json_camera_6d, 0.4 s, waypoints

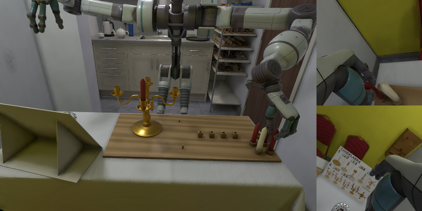R -470 -344 834, -1 89 46, -16 45 -88, 119, tips 21 -14 152, 30 130 154, 6 130 155. L 478 112 775, -1 89 46, -54 -39 75, 7, tips 22 -42 152, 35 -71 155, 8 -68 154. Base. Camera 565, 1 -89 -46
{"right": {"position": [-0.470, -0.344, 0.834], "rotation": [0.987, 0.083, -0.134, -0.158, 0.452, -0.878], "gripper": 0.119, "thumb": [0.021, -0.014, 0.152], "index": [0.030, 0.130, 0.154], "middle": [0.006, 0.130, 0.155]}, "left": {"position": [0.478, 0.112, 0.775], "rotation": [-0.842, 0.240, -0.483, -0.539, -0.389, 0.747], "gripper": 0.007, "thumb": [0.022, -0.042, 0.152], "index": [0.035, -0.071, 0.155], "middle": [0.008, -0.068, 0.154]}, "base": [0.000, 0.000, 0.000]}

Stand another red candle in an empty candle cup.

{"right": {"position": [-0.470, -0.345, 0.835], "rotation": [0.987, 0.083, -0.134, -0.158, 0.451, -0.878], "gripper": 0.119, "thumb": [0.021, -0.014, 0.152], "index": [0.030, 0.130, 0.154], "middle": [0.006, 0.130, 0.155]}, "left": {"position": [0.443, -0.031, 0.741], "rotation": [-0.881, 0.216, -0.421, -0.473, -0.406, 0.782], "gripper": 0.000, "thumb": [0.024, -0.067, 0.143], "index": [0.031, -0.056, 0.149], "middle": [0.008, -0.058, 0.149]}, "base": [0.000, 0.000, 0.000]}
